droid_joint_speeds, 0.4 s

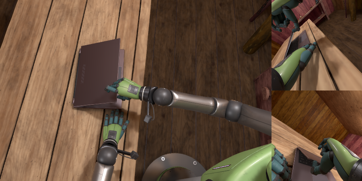R joints 35 -1 -56 87 7 -33 22, 553 233 957, 43 47 -77, 51 58 63, 28, tips 16 17 108, 16 76 107, 6 44 74, -10 40 66, -21 39 60. L joints -5 66 -26 119 48 -33 9, 413 276 821, 9 -8 -99, -84 53 -12, 30, tips 56 -104 75, 27 -144 97, 3 -154 101, -18 -145 98, -40 -123 85. Camera 197 355 1917, 32 -21 -92, -44 -89 5

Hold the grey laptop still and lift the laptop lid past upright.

[-0.03, 0.04, 0.00, 0.03, 0.00, 0.01, 0.00, 0.64, -0.003, -0.024, 0.027, -0.002, 0.022, 0.025, 0.000, 0.000, 0.000, 0.000, 0.000, 0.000, 0.000, 0.000, 0.000, -0.01, -0.01, 0.01, 0.00, -0.02, -0.01, 0.02, 0.85, 0.000, 0.000, 0.000, 0.000, 0.000, 0.000, 0.003, 0.001, 0.002, 0.000, 0.000, 0.000, 0.000, 0.000, 0.000]
